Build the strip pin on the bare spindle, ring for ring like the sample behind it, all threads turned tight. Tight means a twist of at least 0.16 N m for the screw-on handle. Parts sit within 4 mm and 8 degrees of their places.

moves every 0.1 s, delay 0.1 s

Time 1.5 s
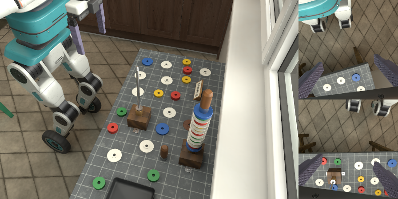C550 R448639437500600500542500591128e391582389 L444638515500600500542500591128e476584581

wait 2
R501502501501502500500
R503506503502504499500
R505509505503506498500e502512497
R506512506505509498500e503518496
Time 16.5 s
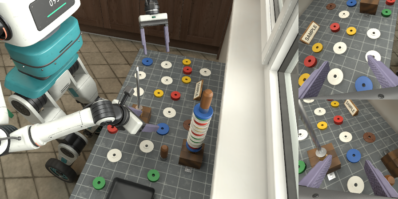C550 R501691386546577546570501429071e397651342 L510691481512577437402500481088e444650571

R527516509500481499500 L519512457499498500500e526522467
R519520510500482500500 L519512456499498500500e523523463
R512522510499483500500 L519512456499498499500
R506520509499486499500 L519512456500498499500
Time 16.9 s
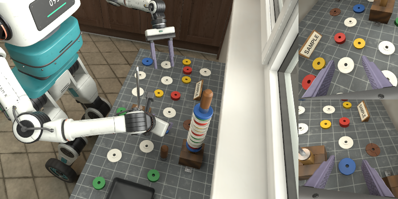C550 R513698391531576557588501452067e417649352 L518696462514577437402500478068e457659557

R502514507499491499500 L519512456500498500500
R500508502499496500500 L518512458500498500500
L517511461499498499500
L513508469499498499500
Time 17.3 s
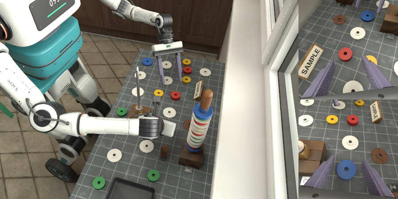C550 R515704394522577561594500466067e425646359 L526702443515577438403500476068e466665539

L509506478
L505503488
hold
hold
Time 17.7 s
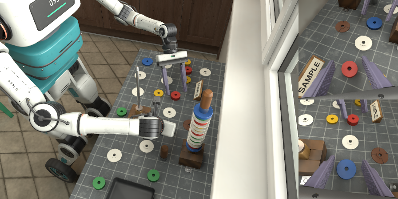C550 R515704394522577560594500466067e425647359 L531705433517577438403500474068e469667529

hold
R500509500
R499517500
R499517500
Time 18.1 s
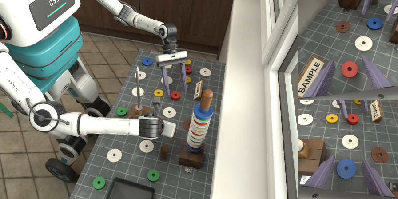C550 R514706393522577560594500466067e425647359 L531705433517576438403500474068e469667529

R500513500
R500507500
R500502500
hold
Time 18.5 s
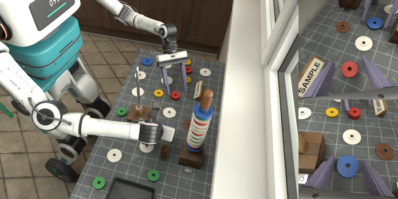C550 R514712394522577560594500466067e426648361 L531705433517576438403500474068e469667529

hold
R500500500500500500460
R500500500500500500460
R500500500500500500460
hold
R500500500500500500460
R500500500500500500490
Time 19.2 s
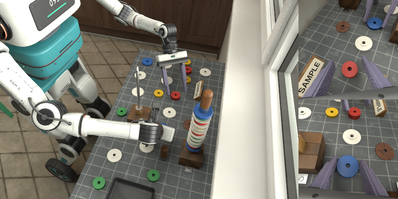C550 R514712393522577560594500466055e426648361 L531705433517576438403500474068e469667529

R500493499500500500490
R500480499500501500490
R498466497500504500500
R493457494501507500500
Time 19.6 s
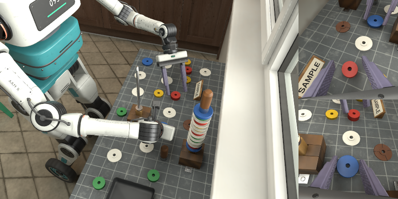C550 R514708393522577560594500465055e425648359 L531705433517576438403500474068e469667529

R487453491501510500500
R482453491501511500500e471498473
R477453493501511500500e471498476
R474455495501512500500
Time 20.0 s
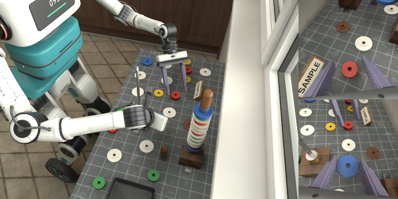C550 R509688390531577556588499452055e414646347 L531705433517576438403500474068e469667529

R473456496501512501500
R473456498501511501500
R474455500500511500500
R474455502500512500500
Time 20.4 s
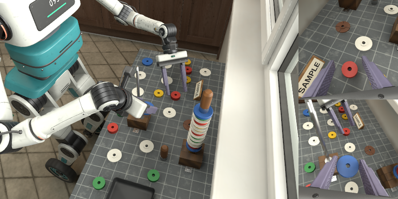C550 R497668388541577549577500436055e401643337 L530705433517576438403500474068e469667529

R475455504501513501500
R477455508501513501500
R480456512501513500500
R486458517500514500500
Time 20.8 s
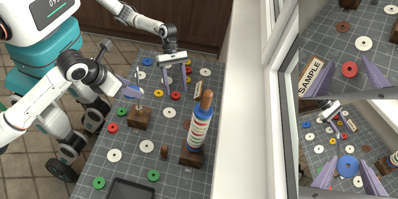C550 R486648390550577540562500422055e396635332 L531705433517576438403500474068e469667529

R492466519500512501500
R498477517501508501500
R501488511501505500500
R501496505
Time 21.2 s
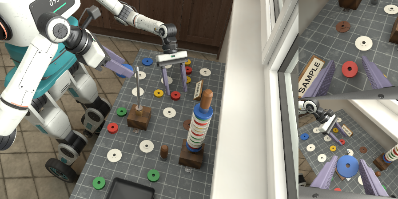C550 R482633397556577530548500412055e404628332 L531705433517576438403500474068e469667529

hold
hold
hold
R512500505 L500508501
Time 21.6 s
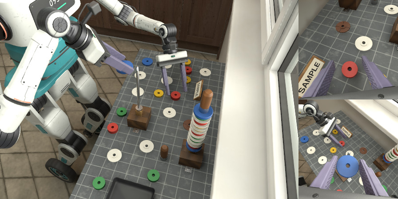C550 R482632398557577530546500411055e406627333 L531705433517576438403500474068e469667529

R522501511 L499516502
R523502512 L499518501
R518501510 L500513500
R510501505 L499507500
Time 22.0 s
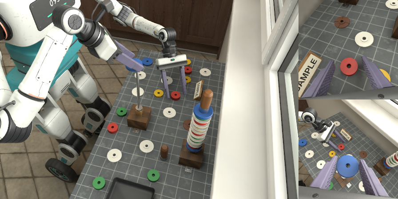C550 R490632402557577530546500411055e413627337 L530711434517576438403500474068e468668530

R504502501
R500505500 L500500500
R499508500
R500514500500498500500
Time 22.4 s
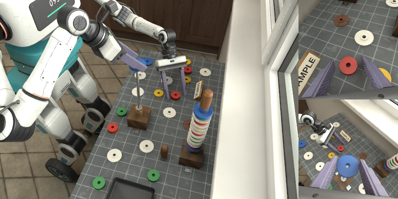C550 R492634403557577530546500411055e414627338 L530712434517576438403500474068e467668530

R500522500500496500500
R500534500500496500500
R499544500500496500500
R500548500500495500500
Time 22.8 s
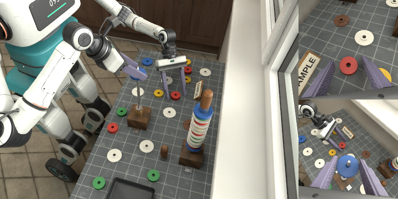C550 R492646403555577533551500414055e410633337 L530712434517576438403500474068e467668530

R500550500500495500500
R499551501500495500500
R499550500500495500500
R500548500500495499500
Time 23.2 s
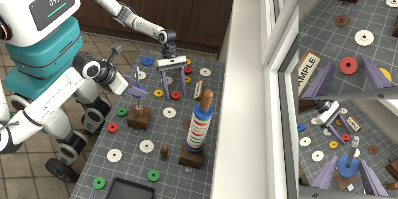C550 R492669403552577537557500418055e400643337 L530712434517576438403500474068e467668529

R500545500500495500500
R500535500500496500500
R499524500500497500500
R499512500499498500500
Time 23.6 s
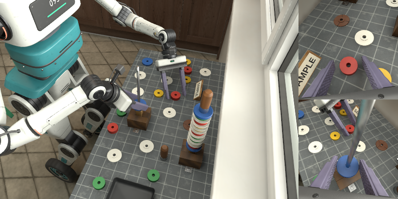C550 R492687404550576541563500422055e394650339 L530712434517576438403500474068e467668529

hold
hold
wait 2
R500499500500500500513 L500500500500500500460
L500500500500499500460
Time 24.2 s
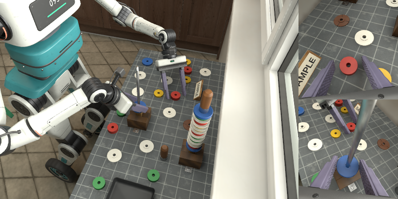C550 R492689404549577541564500423055e394650340 L530712434517576438403500474068e467668530

L500500500500500500460
hold
hold
L500501500500500500460
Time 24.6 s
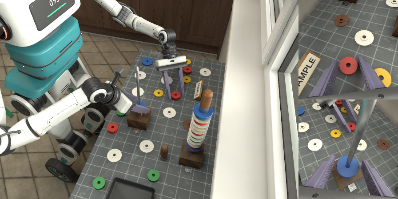C550 R492688404549577541564500423068e394650340 L530712434517576438403500474042e467668529

L500500500500499500490
L500500500500500500490
R499500498 L499498499500500501490
R492499490 L497487498e501500498
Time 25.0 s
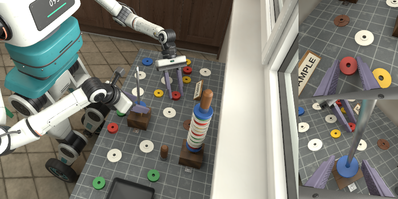C550 R492688403549577541564500423068e394650340 L530712434517576438403500474042e467668530

R484498480500501500500 L494474496
R483499467500503500500 L487463493
R488503459501505500500 L482456490500501500500
R502512458501508500500 L478454488
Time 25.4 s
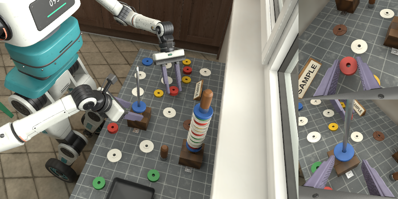C550 R485688392551577539561500421068e385647335 L526699431517577438404500473042e468667529

R516521462500510500500 L475455487
R526527469499510500500 L474456486500501500500e510495486
R530530476499510500500 L474456485e512495481
R525525483500508500500 L474456485e515492479
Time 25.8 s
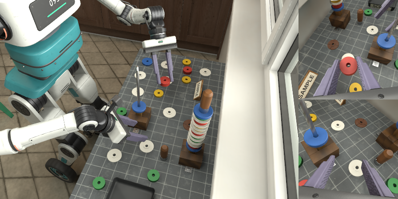C550 R493698377556577532550500413068e382647335 L515678425517577438403500474042e473665526

R518517489500506500500 L474456486500501501500e517489476
R510509494 L474455486e517486473
L474455485500502500500e519482472
L474455485e525471478
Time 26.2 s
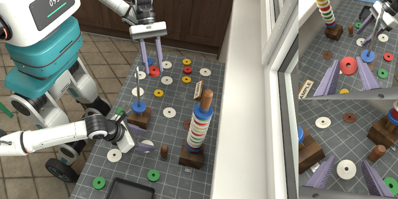C550 R500704372558577528543500410068e387651338 L503658419516577438403500475042e480660515

L475456486e530460486
L476458487e529455489
L477461487500501501500e525453490
L482470489e518460493
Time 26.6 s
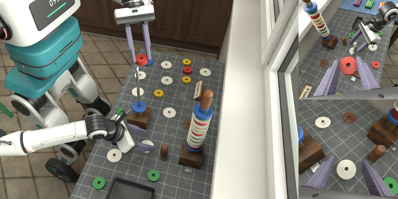C550 R500704372558577528543500410068e387651338 L492639413516577438403501476042e492643507

L488480493e511472497
L495490496e505487500
L499497499
hold
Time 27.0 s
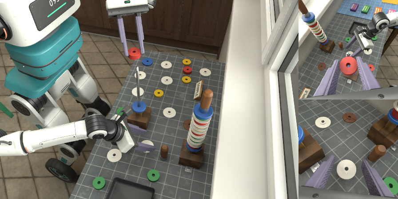C550 R500704372558577528543500410068e387651338 L488632411515577438403500477042e497630505

hold
R500509500500501500500 L503501488
R500517500 L506502476
R500518500 L507502475
R500514500 L506501480
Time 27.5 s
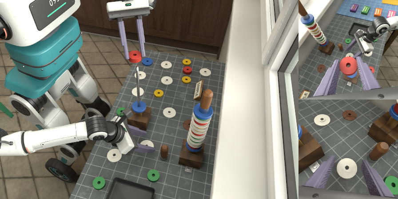C550 R500708372558577527542500409068e387652339 L489632405515577438403500477042e497629501

R500508501 L503501489
L501503497
L500505500499500500500
L500508501
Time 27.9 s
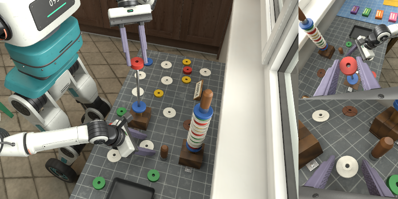C550 R500712372558577527542500409068e387654340 L490633400515577438403500477042e497629497

L500514501500501500500
L500521500
L500531500500501500500
L500541500500501500500
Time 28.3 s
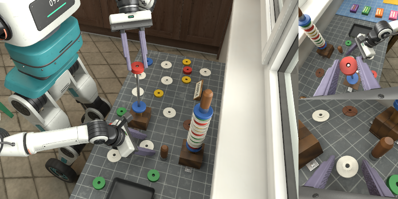C550 R500712372558577527542500409068e387654340 L490639400514577437403500478042e496633500

L500547500500501500500
L499548500500502500500
L499548500
L500548500500501500500
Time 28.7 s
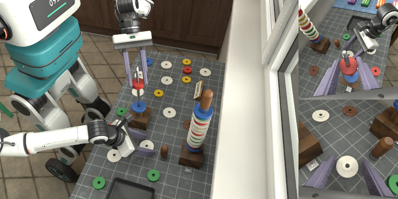C550 R500712372558577527542500409068e387654340 L490659400513577437402500480042e491644507

L500547501500501500500
L500543501500501500500
L500533500500501500500
L500522500500501500500
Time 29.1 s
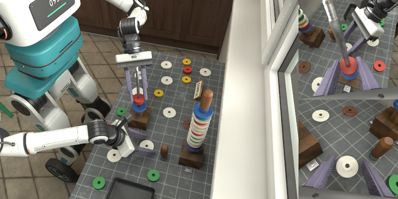C550 R500712372558577527542500409068e387654340 L490680400512577437402500481042e486653513

L500511500
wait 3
R500500500500500500460 L500500500500500500526
R499500500500500500460
R499500500500500500460
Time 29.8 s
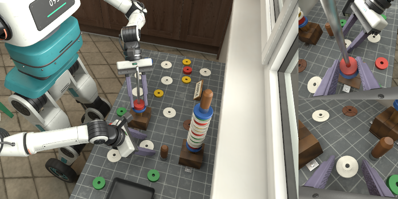C550 R500712372558577527542500409068e387654340 L490686400511577437402500482042e484655515

R500500500
R501500500500500500460
R500500500500500500490
R500500500500500500490
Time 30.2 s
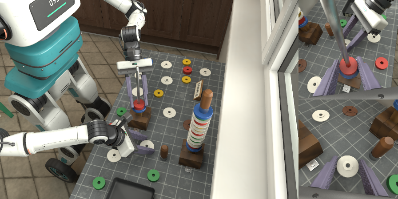C550 R500712372558577527542500409054e387654340 L490686400511577437402500482054e484655515

R500500500500500500490
R500493501 L499498507
R499482501 L497497518
R499469502 L500496531
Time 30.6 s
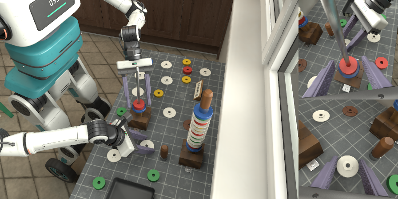C550 R499711373558577527542500409054e387653340 L490686401511577437402500482068e484655516

R498459505 L508497540
R497453506500499500500 L516500544
R496452508 L523504544
R496452508500499500500 L527507542500499500500
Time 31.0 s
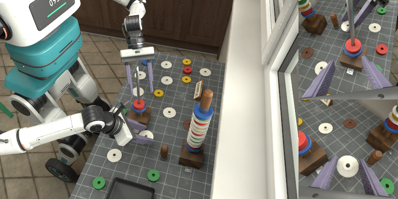C550 R498694374558577527543500410054e387648336 L493685418511577437402500482068e483652533

R496452508 L529510540500498500500
R495452508 L529511540
R495452508500499500500 L530511540500499500500
R496452508 L529511540500498500500
